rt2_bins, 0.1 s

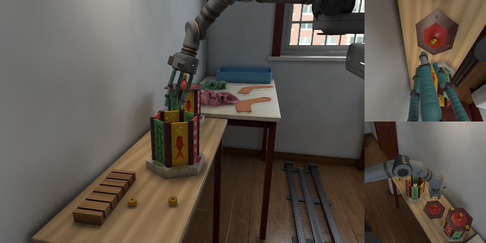R 731 -147 924, 26 20 -94, -62 -71 -33, 46. Base. Camera 393 907 1214, 26 -91 -31, -96 -27 -1

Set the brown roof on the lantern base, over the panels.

0 128 122 121 132 128 115 164 128 128 128
